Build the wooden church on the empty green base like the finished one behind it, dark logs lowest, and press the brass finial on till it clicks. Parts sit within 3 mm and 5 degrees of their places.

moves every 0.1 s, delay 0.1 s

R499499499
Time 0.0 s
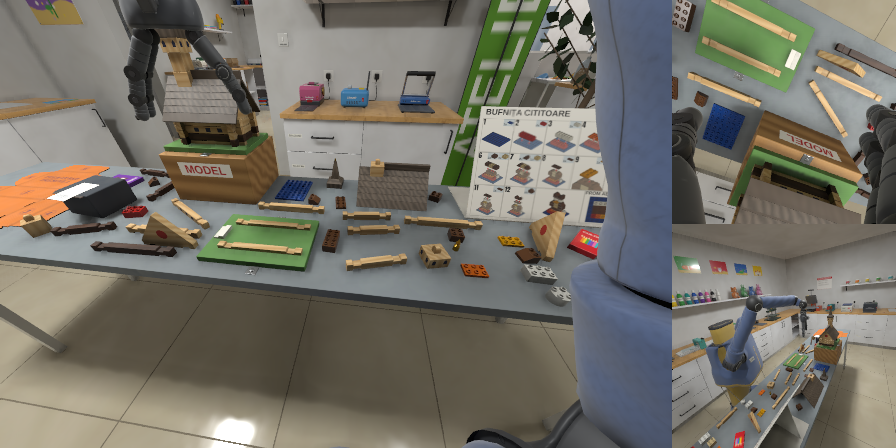C536 R429518374500600500403500477153t500408677i515590678m485590678e528433315

R499498499
R499496498e498498501
R499492498e499494502
R500489498e499490502
R500486499e499488502
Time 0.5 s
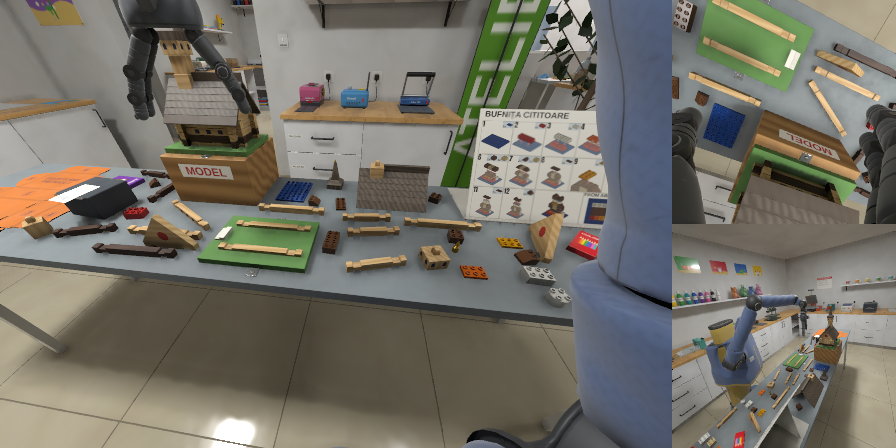C536 R429518374500600500403500477153t500408677i515590678m485590678e528433314

R499483499e498485502
R499479499e498482502
R499476498e498480501
R499474498e497479499
R499474499e496479498
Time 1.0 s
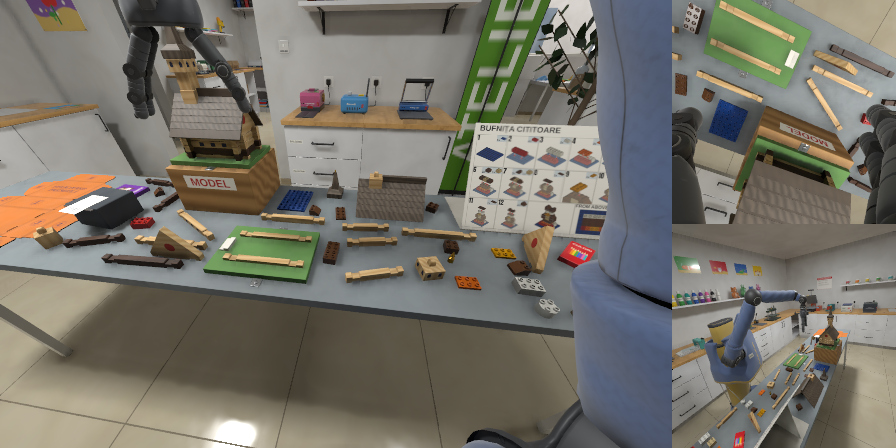C536 R429518374500600500403500477153t500408677i515590678m485590678e528434314

R499477499e497480500
R499478499e498481502
R500478499e498480502
R499478499e499480502
R499478498e498480502
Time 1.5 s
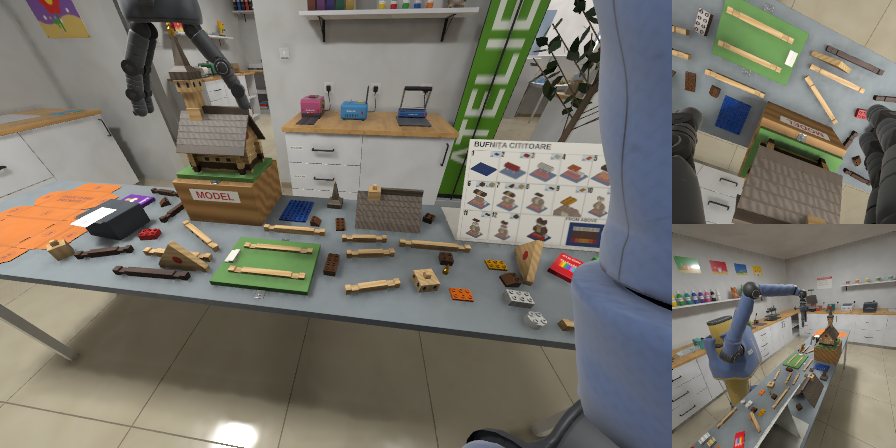C536 R429517374500600500403500477153t500408677i515590678m485590678e527434313

R499478499e498480501
R499479499e498480502
R499478499e498480502
R500478498e499480503
R500477498e499480502
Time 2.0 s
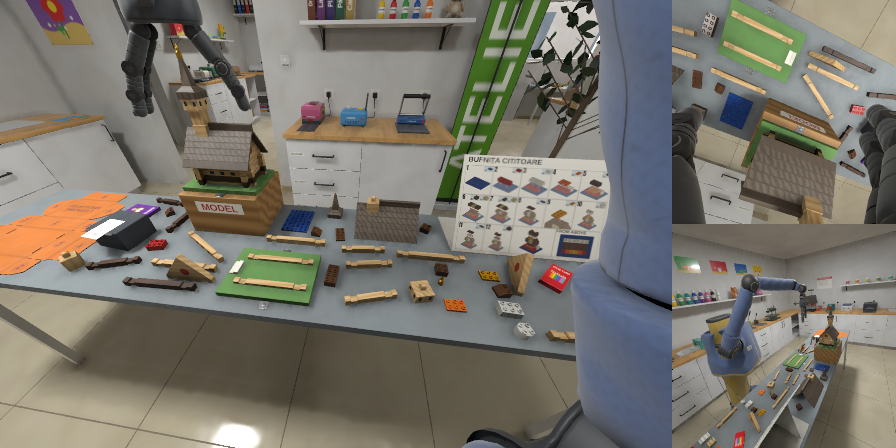C536 R429517374500600500403500477153t500408677i515590678m485590678e527433313

R499478498e498480502
R499478499e498480502
R499477499e497480501
R499477499e498480501
R499478498e498480502
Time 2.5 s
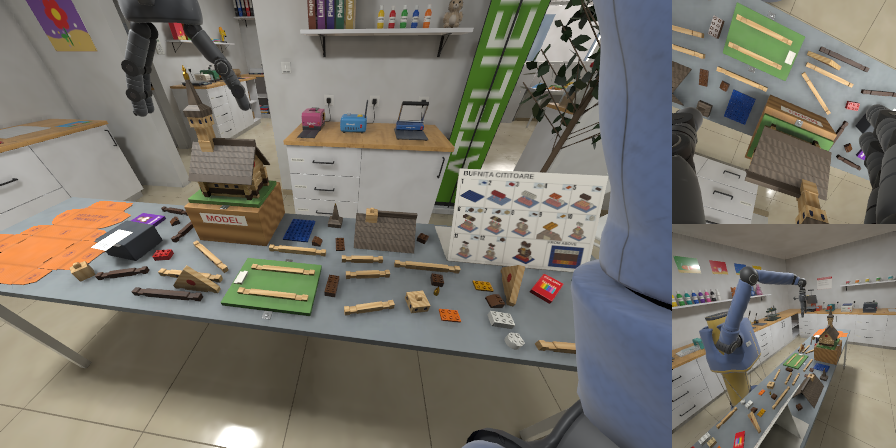C536 R429517374500600500403500477153t500408677i515590678m485590678e527433313

R499479498e499480503
R499477498e498480502
R499477499e498480501
R499478498e498480501
R499479498e498481502
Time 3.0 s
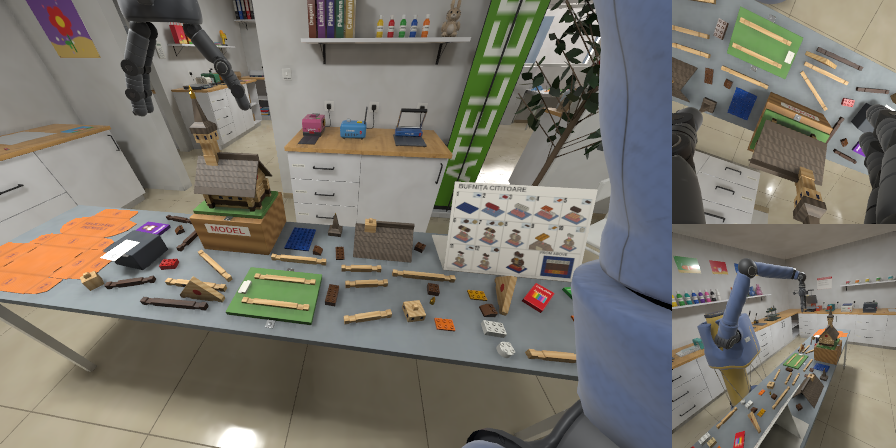C536 R429517374500600500403500477153t500408677i515590678m485590678e527433313

R499480498e498481503
R499478499e498480502
R499477499e498479501
R499476498e498479501
R499477498e498480502
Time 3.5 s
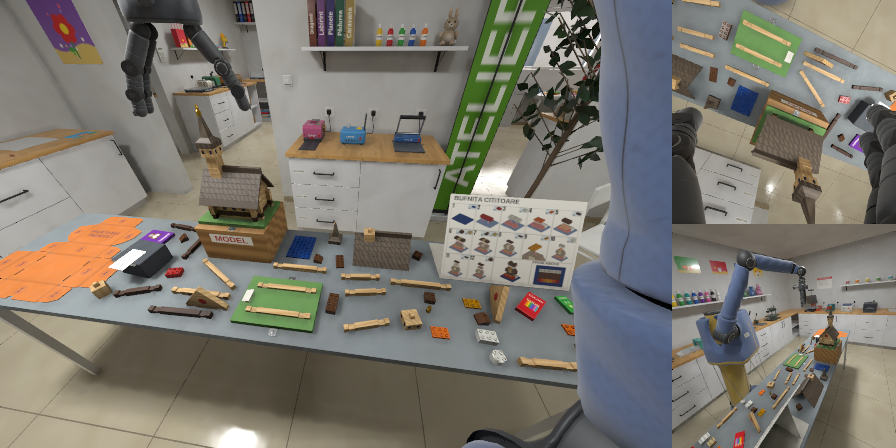C536 R429517374500600500403500477153t500408677i515590678m485590678e528434313

R499477498e498480502
R499478499e498480502
R499479499e498480502
R499478498e498480502
R499478498e498480502
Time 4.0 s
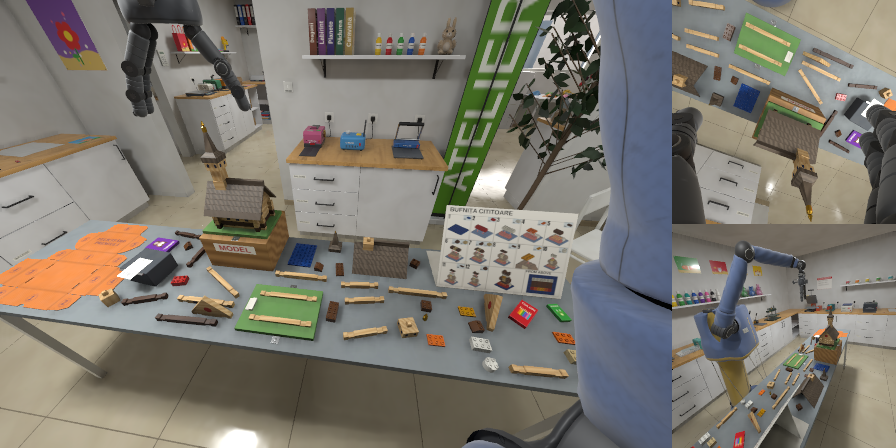C536 R429517374500600500403500477153t500408677i515590678m485590678e528434313

R499477498e498480502
R499478498e498480502
R499477498e498480502
R499478498e498480502
R499479498e499480503
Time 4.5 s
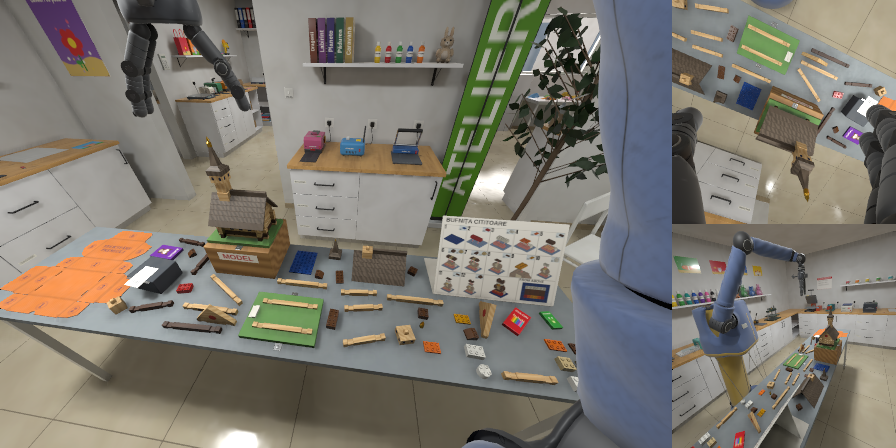C536 R429517374500600500403500477153t500408677i515590678m485590678e528434313

R499482498e500481505
R499486499e500485505
R499490499e499490504
R499492498e498495502
hold
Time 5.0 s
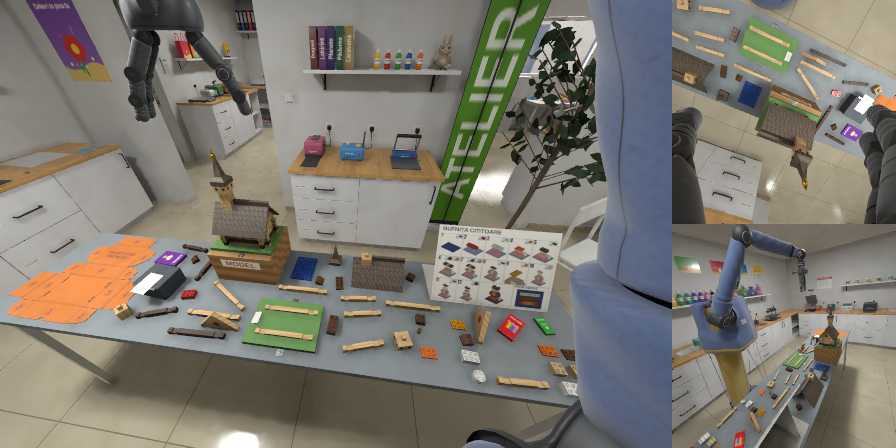C536 R429519374500600500403500477153t500408677i515590678m485590678e528433314

hold
hold
hold
B500501500
B501505498
B502512496
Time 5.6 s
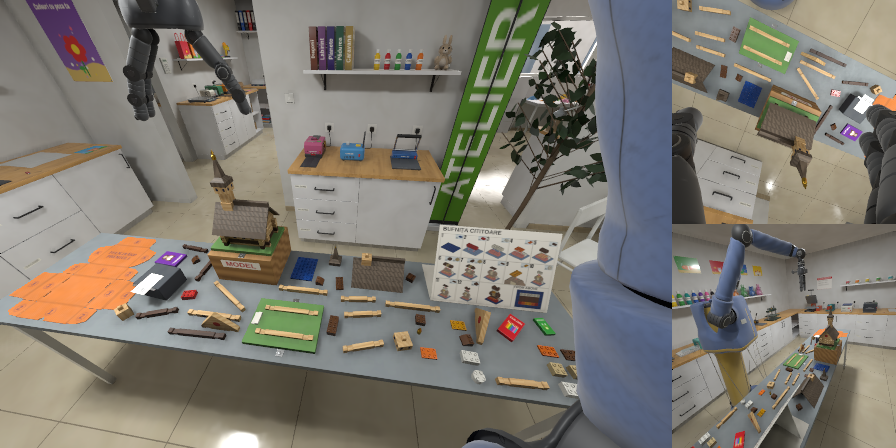C536 R429518374500600500403500477153t500408677i515590678m485590678e528433314

B503520493
B504527491
R497499498 B505534489
B506540487
B507546484
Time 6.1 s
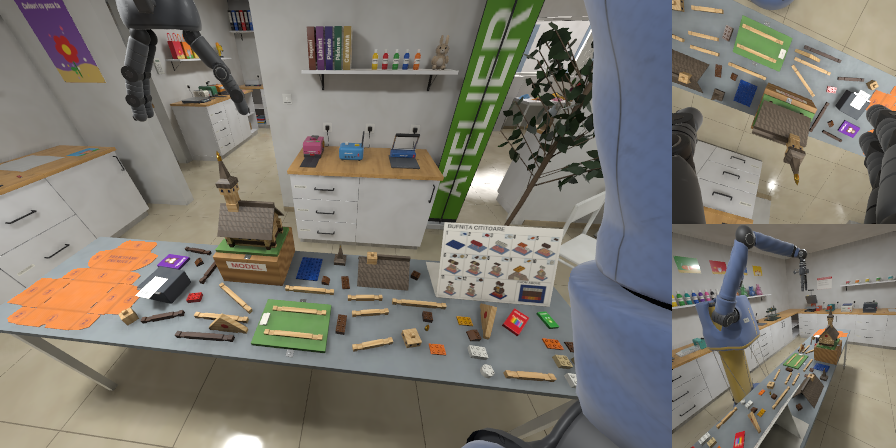C536 R428519374500600500403500477153t500408677i515590678m485590678e529433314

B508552482
B509557481
B510562479
B510565478
B511569477
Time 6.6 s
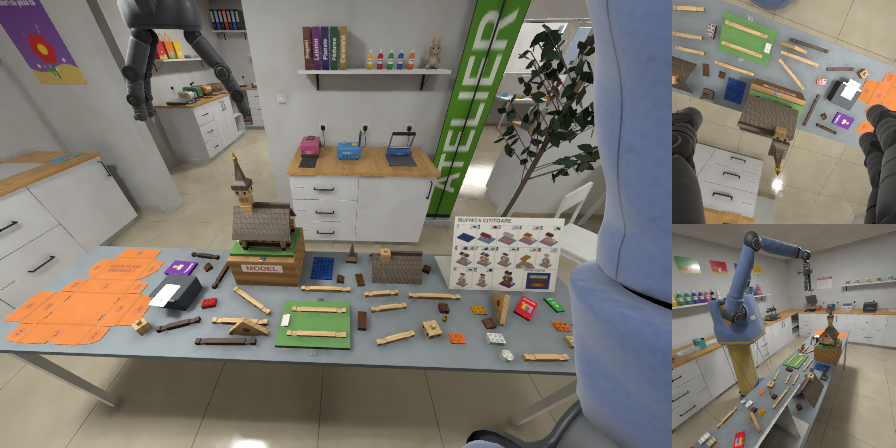C536 R428518374500600500403500477153t500408677i515590678m485590678e530433315

B511571476
B512572475
B512573475
B512574475
B511573476
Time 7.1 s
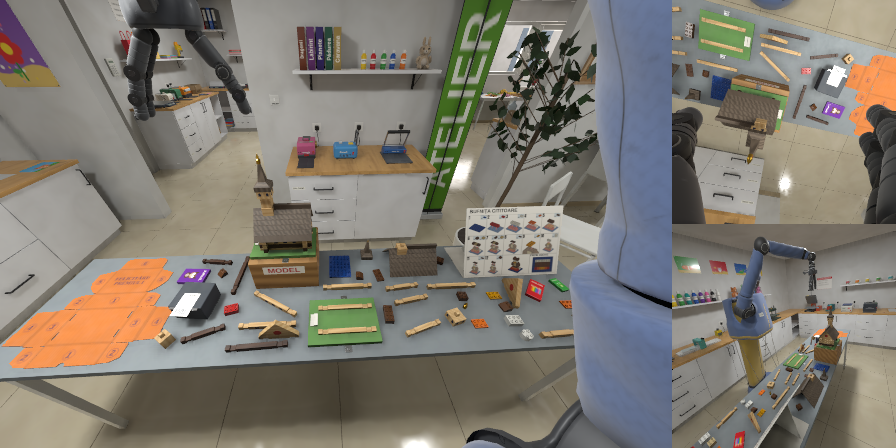C536 R429518374500600500403500477153t500408677i515590678m485590678e531433315

B511572476
B511569477
B511566478
B510563479
B509559480
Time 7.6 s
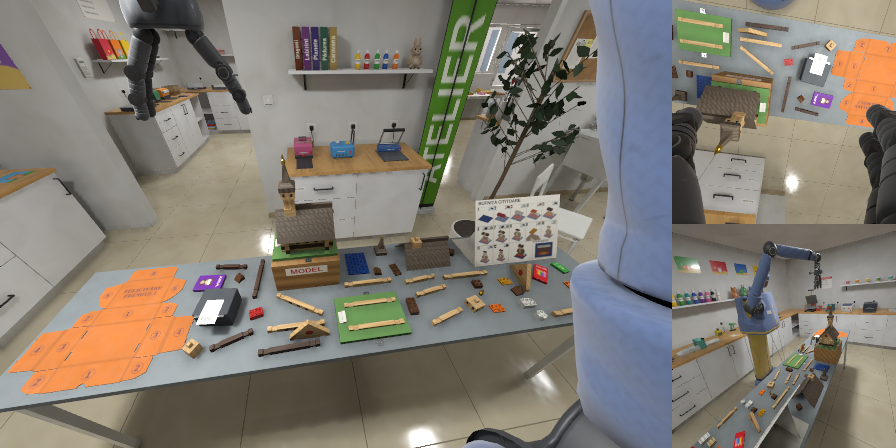C536 R429518374500600500403500477153t500408677i515590678m485590678e529433315

B509554482
B508548484
B506542485
B505536488
B505529490
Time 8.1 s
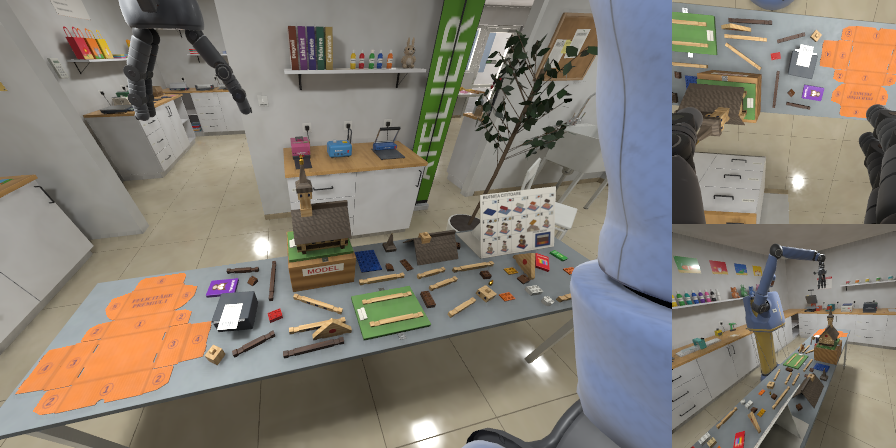C536 R429519374500600500403500477153t500408677i515590678m485590678e529433314

B504522493
B502515495
B501507498
hold
hold
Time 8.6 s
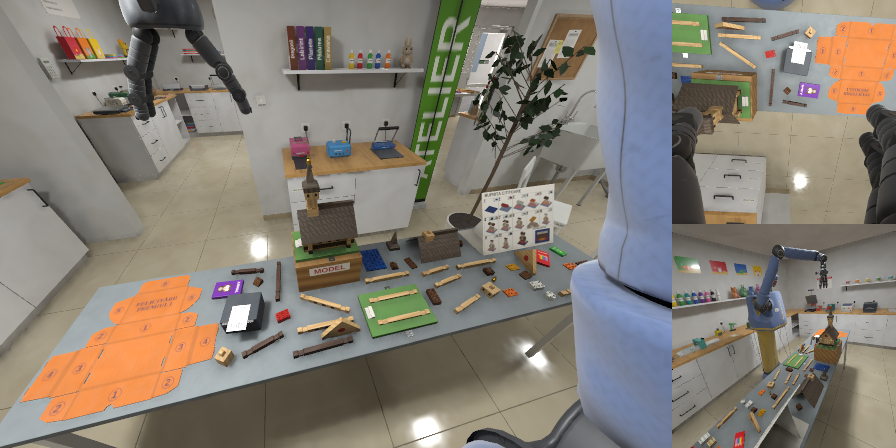C536 R429519374500600500403500477153t500408677i515590678m485590678e529433314

hold
hold
hold
hold
hold
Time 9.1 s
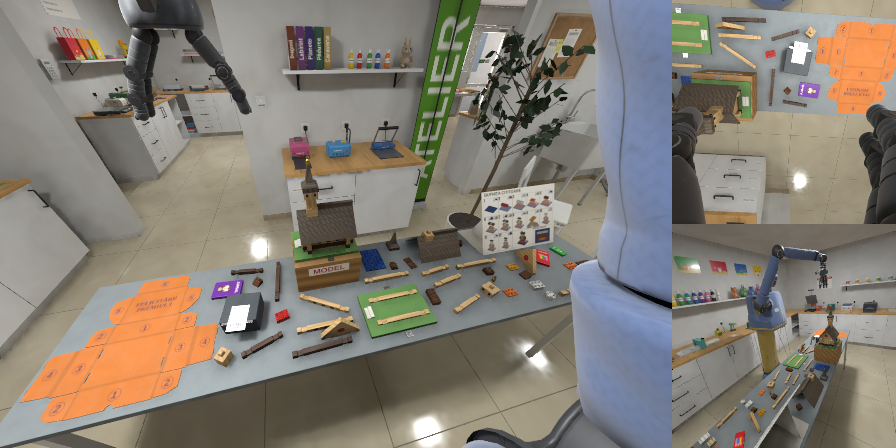C536 R429518374500600500403500477153t500408677i515590678m485590678e528433314

hold
R501508494t500505500i500495500m500495500
R502520488500499500500
R504535483t500504500i500496500m500496500
R506546478501498500500t500502500i500499500m500499500e524515529
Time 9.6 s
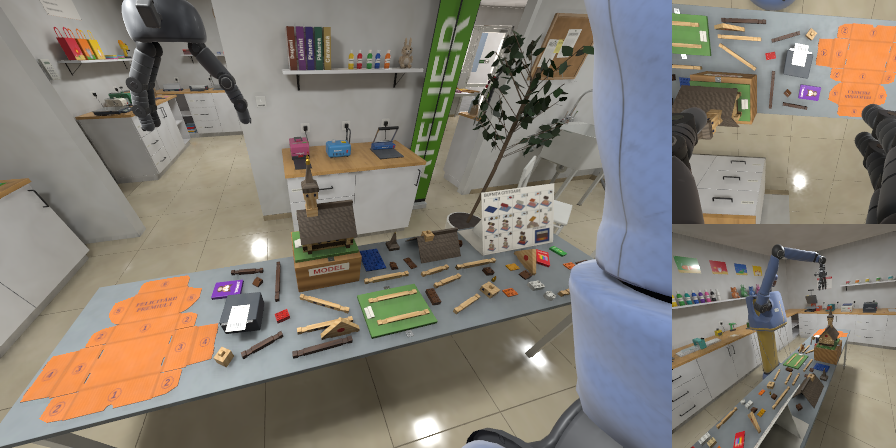C536 R430524371500600500403500477150t500413677i515585678m485585678e531434317

R507553474501497501500t500511503i500492502m500492502e524517531
R507555472501497501500t500502501i500498501m500498501e521519531
R507555471500497501500t500509502i500492502m500492502e516521531
R507557471500496501500t500499499i500501499m500501499e511523529
R507557473501496501500t500506501i500495501m500495501e507523528
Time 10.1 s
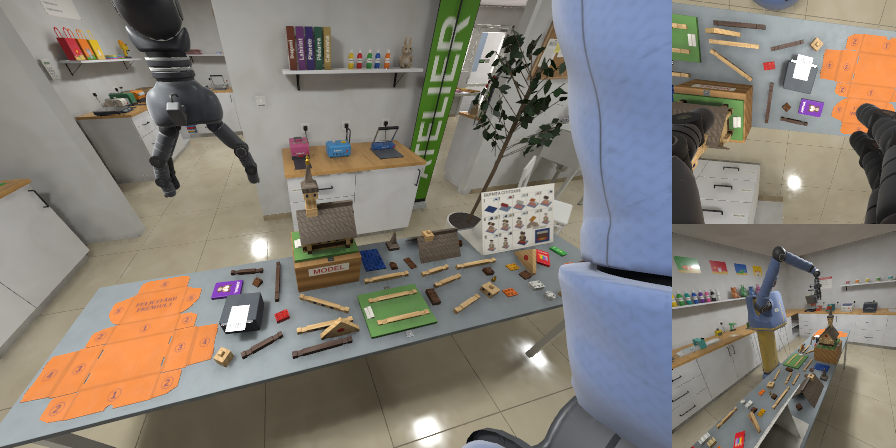C536 R433553358499600501404500472136t500421679i515579680m485579680e542443332

R507558474501496501500t500493498i500505498m500505498e503523527
R506557477501495501500t500494498e498524526
R505559479501495501500e494526526
R504560482501496501500e490527525
R504561484501496501500e486529525
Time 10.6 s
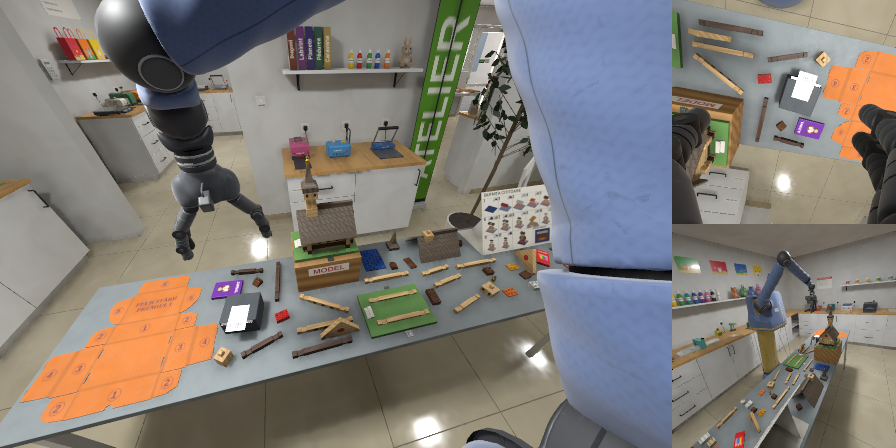C536 R437582347498600504406499465144t500416677i515583678m485583678e542454345

R504561486501495500500e483531525
R503562487501495501500e480533524
R502563489501496501500e478534523
R502563491501496501500e477537523
R501562492501496501500e476540522
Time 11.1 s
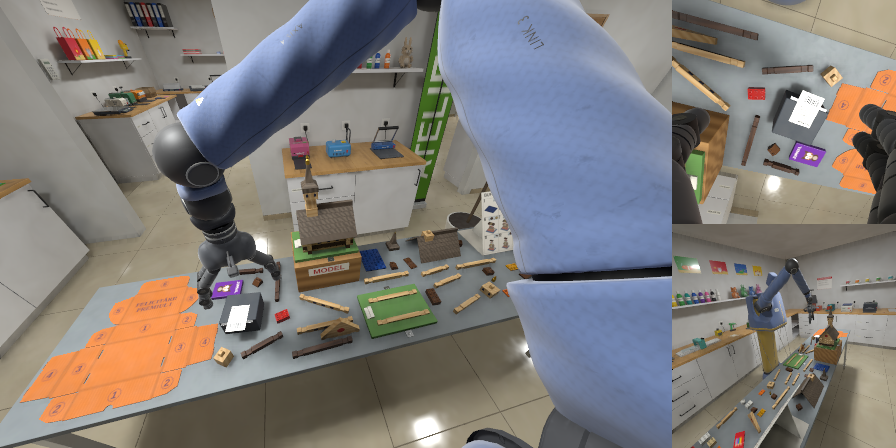C536 R439615340497600505409499458146t500415677i515583678m485583678e531470357

R501562494501496501500e476542521
R501563494502496501500e475545520
R501562496502497501500e476547518
R500559496501497500500e479546517
R500553498501498500500e482543514
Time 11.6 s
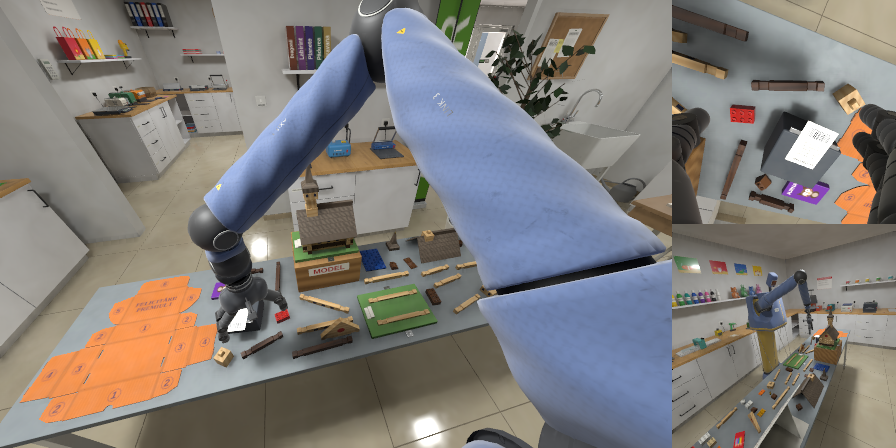C536 R440652337495600506413499451146t500415677i515583678m485583678e518492367

R500540498e487533510
R500526499501499501500e493523507
R500512498
hold
R499499499
